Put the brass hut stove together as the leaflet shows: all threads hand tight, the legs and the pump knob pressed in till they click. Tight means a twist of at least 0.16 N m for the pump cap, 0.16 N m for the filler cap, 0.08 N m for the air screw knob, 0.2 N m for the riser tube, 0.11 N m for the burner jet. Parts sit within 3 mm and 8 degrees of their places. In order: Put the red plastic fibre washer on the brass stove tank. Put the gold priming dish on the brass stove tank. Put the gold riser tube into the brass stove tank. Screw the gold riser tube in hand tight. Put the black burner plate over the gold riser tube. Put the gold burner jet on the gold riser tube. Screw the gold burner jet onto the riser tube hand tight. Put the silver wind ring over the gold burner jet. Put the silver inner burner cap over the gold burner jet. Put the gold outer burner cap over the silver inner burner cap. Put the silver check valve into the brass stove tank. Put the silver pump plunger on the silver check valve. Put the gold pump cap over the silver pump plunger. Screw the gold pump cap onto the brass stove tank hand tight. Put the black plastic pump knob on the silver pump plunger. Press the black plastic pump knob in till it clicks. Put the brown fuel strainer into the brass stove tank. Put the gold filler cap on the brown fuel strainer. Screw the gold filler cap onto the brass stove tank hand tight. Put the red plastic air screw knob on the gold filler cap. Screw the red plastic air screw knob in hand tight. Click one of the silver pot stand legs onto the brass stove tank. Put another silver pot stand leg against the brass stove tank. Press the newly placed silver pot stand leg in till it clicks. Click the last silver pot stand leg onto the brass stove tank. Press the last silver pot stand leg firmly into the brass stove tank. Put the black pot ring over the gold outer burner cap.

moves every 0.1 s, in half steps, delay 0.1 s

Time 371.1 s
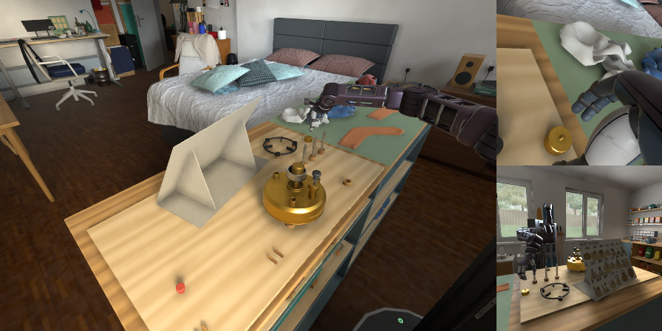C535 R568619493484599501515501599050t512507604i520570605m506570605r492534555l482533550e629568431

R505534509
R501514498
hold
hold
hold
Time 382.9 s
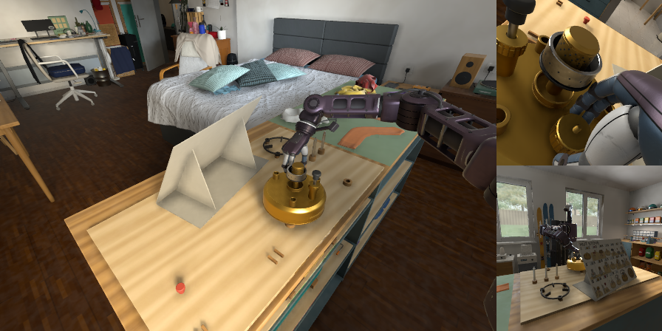C535 R538614406511598486418500442038t513514604i520566605m505564605r491536548l481535544e607561395

R502498496r500499503l501498503
R502496496m500501501r500500502l501499504
Rr500500502l500500503
Rt500499500
Rr500500502
Rr500500502
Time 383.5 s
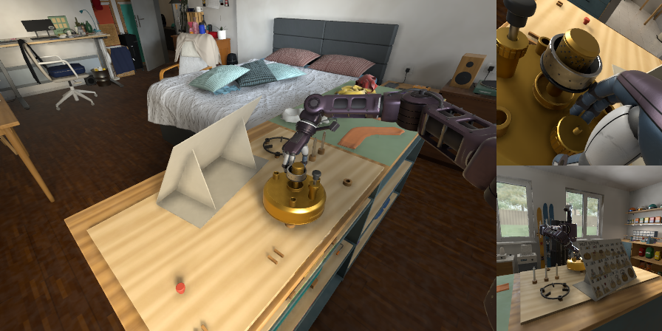C535 R538613405511598486418500442040t512513604i520566605m505566606r492534554l482533549e608561395

Rt500505501i500495500m500494500r500500502l501500501
hold
Rt500505500i500495500m500494500
R502498498t500501499i500499499m500498499
Rt500506498i499497499m500496498r500500499l500500499
Rt501512498i499494499m500494498r500500497l500500498
R502498498500504500500t501515497i499492499m500492498
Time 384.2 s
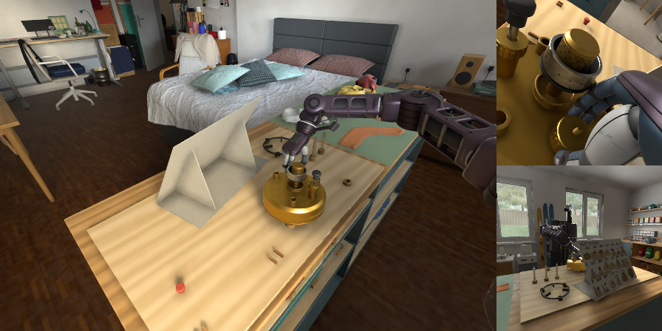C535 R538613405511598486418500442032t512518604i520562605m505562605r492534555l482533550e608561395

R500498498500524500500t501513497l500500498
R500498498502548500500t501513497i499491498m500491497r500500498l501500498
R502498498502576500500r500500498
R502500498500596500500t502514497r500500498l500500498e581508488
R504498498500600502500i499493499m499492498r500500498l500500498
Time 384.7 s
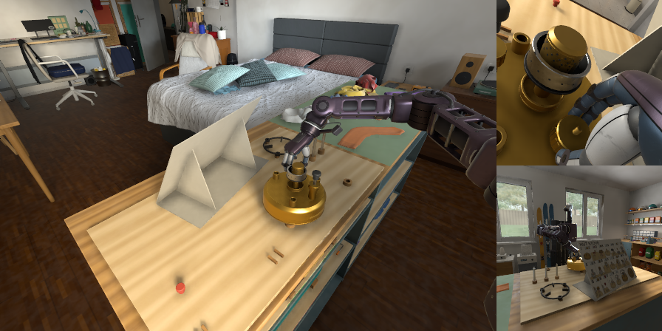C535 R538613405506599484404501472029t512519604i520561605m506560605r492534552l483533547e617561394

R502498498500594502500
R502498498500590502500r500501498l500501498
R502498496500590502500
R500500496500588502500
R500498498500586500500
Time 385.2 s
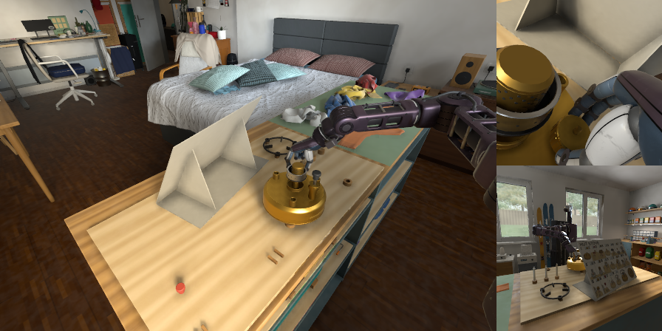C535 R539613405491599486416501555029t512519604i520561605m505560605r492534549l482534544e629561391

R500498498500584500500i499492498r500501499l500501499
R500498498502558500500
R500498498502526500500
R500498500500506500500
Rr499501499
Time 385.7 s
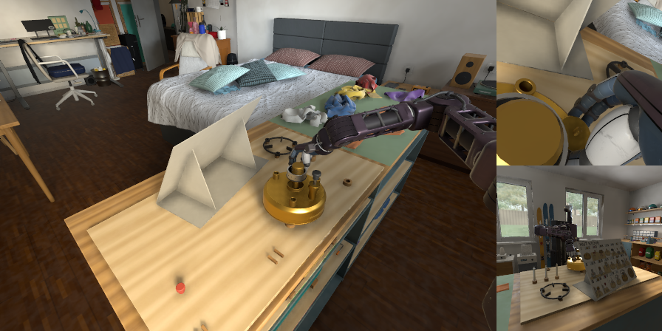C535 R538613405484599494460499591029t512518604i520560605m505560605r492535548l482535543e623561393

Rt502514497i499494499m500494498r500501499
Rt501506499i500497500m500497499
Rt500499500i500501500m500501500r500499501
Rt500498500i500503500m500503500
Rt500496500i500505500m500505500
hold
Ri500502500m500503500
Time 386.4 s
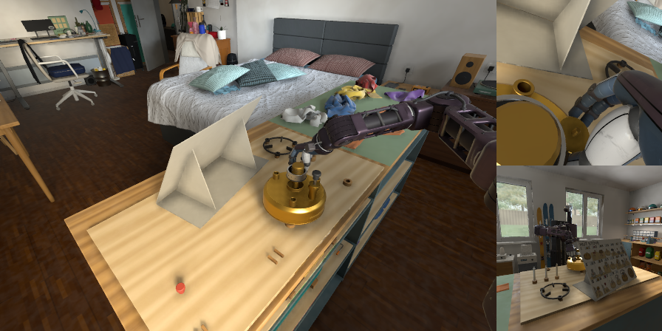C535 R539613405484598493460500592034t512516605i520562605m505562605r492535548l482535543e623561393

R500500496r500500502l500499501
Rr500500503l500498504
R498500498500484500500r500499503l500499503
R498500498500460500500r500499505l501498503
R500500500500436498500l501499503
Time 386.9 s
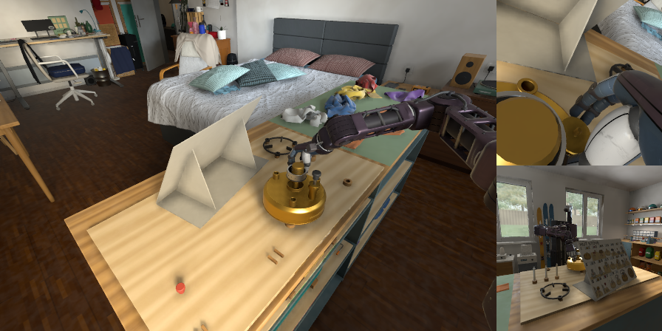C535 R538613405484598492456500590039t512513605i520565605m505565605r492535551l482534546e623561393

R500500500500418500500i500501500r500500504
R498498500500412500500r500500502
R498496500500412502500l500500501
R496498500500414502500l500500501
R496498500500412500500
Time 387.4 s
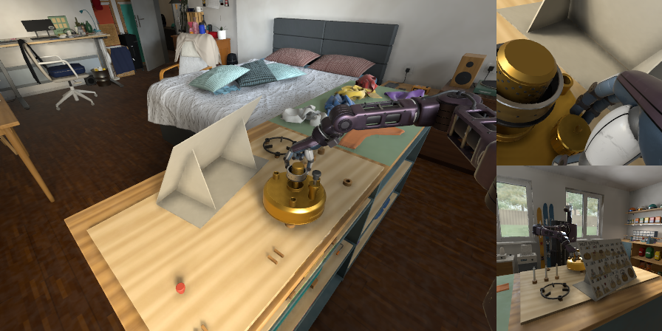C535 R539613405494599484408501540040t512513605i520566605m505565605r492534555l482533549e628560392

R496498498500404500500
R494498496500400500500
R494498496500408500500
R496500494500424500500
R500500494500458500500
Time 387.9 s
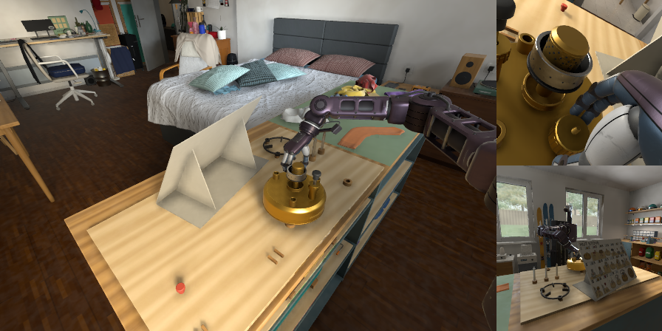C535 R538613406509598485412500452040t512513605i520566605m505565605r492534555l482533550e613562394

R502498496500486500500
hold
hold
Rt500505500i500495500m500495500
hold
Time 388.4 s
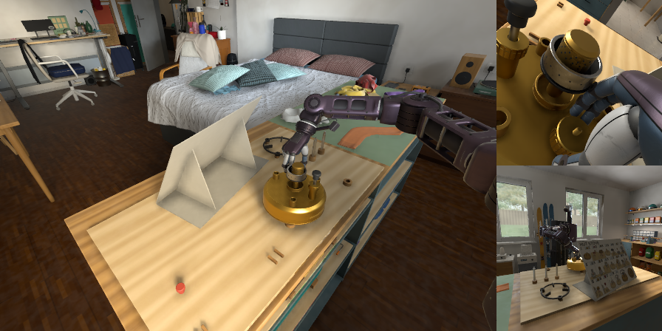C535 R538613405510598486419500442040t512513605i520566605m505565605r492534555l482533550e608563395

Rt500505500i500495500m500495500
Rt500505500i500495500m500498500
Rt501505499i499498500m500497499
Rt501510498i499496499m500495498r500500498l500501498
Rt501515496i499493498m500492497l501500498
Rr500500497l501500498
R500498498500508500500t501515496i499492498m500491497l501500498
R500498498500528500500m500492498r500500498
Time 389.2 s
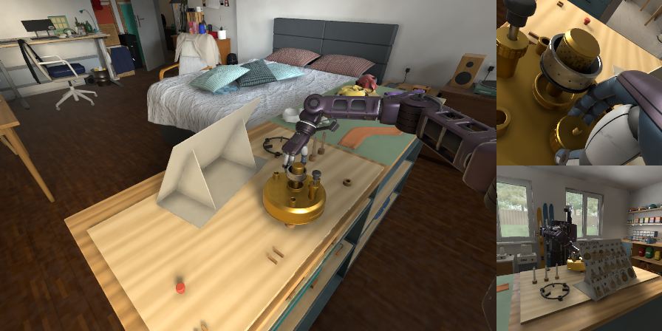C535 R538613405510598486419500442029t512519604i520560605m505560605r492534553l482533548e608563395

R502498500500554500500r500500498l500500498
R504500500502582500500r500500498l500500498
R504500500502598500500
R504498498500596502500r500500498l500501498
R502498498500592502500
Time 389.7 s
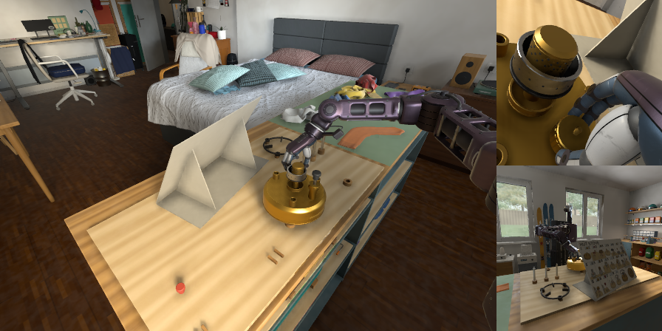C535 R538613405502599483400501494029t512519604i520560605m505560605r492533550l482533545e622561393

R502500498500586500500
R502500498500586500500t502515497r500501498l500501499
R502498498500588502500
R502498498500588502500
R500498498500582502500
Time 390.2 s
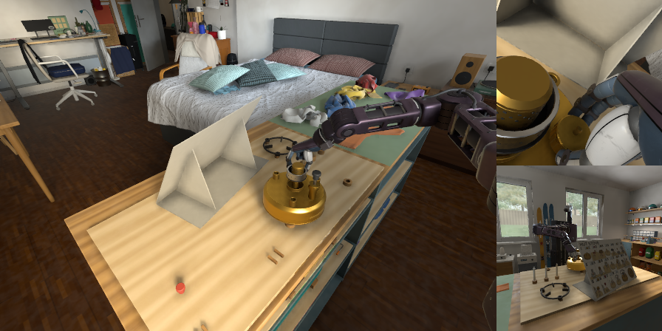C535 R539613405489599487427501568029t512519604i520560605m505560605r492534548l482535543e628559392

R500498498500556500500r499501499
R500498498500524500500
hold
hold
Rt502513497i499494499m500494498r500501500
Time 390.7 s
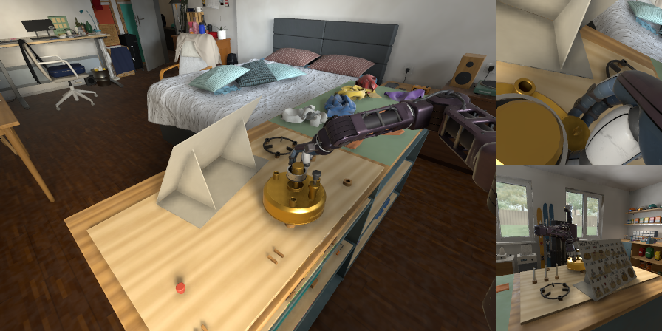C535 R539613405484598493460500592029t512518604i520560605m505560605r491535547l482535543e623561393

Rt501506499i500497499m500497499
Rt500499500i500501500m500501500r500499500
Rt500497500i500503500m500503500r500499500
Rt500496500i500505500m500505500
hold
Rt500497500i500502500r500500501l500500501
Rl501498502
Rt500499500r500499505l500498504
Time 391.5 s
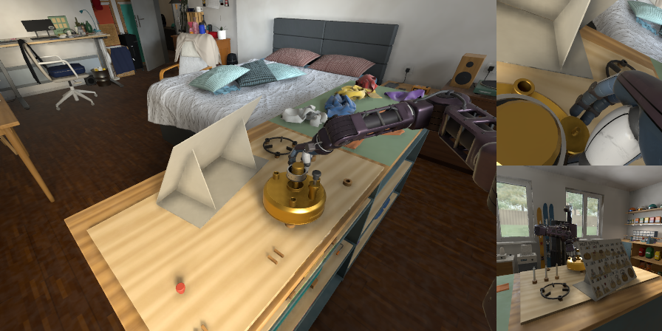C535 R539613405484598493460500592040t512513605i521565605m505565605r491535548l482535543e623561393

R498500498500482500500r500499503l500499503
R498500498500458500500r500500502
R500500500500436500500r500501503l500500501
R500500500500420500500l501500501
R500498500500414500500l501500501
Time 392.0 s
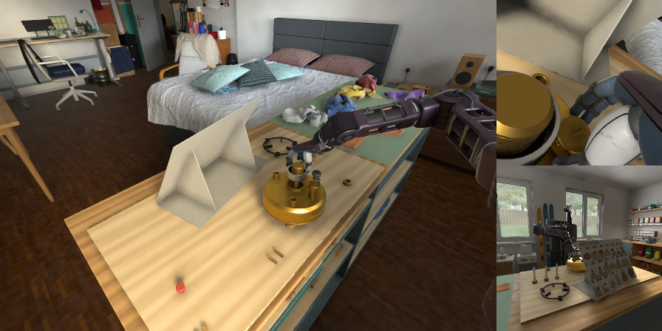C535 R539614405488599488431501572040t512512605i520565605m505565605r492534553l482533547e626560392

R498498500500414500500r500500502l500500501
R496498500500418502500l500500501
R494498498500414502500l500500501
R496498498500406500500r500499501l500500501
R496498496500402500500l500500501
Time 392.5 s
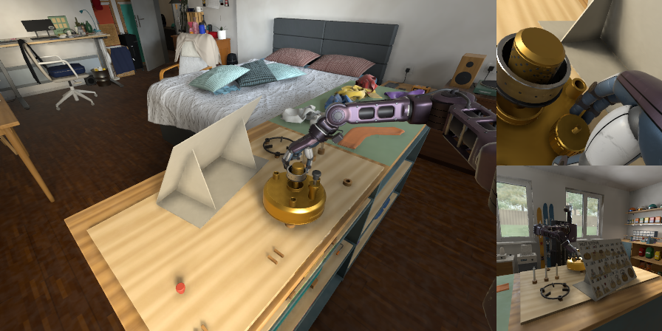C535 R539613405500599483400501502040t512512605i520565605m505566605r492534555l482533549e625560392

R496498496500408502500
R496498494500422502500l501500501
R498500494500454500500
hold
hold
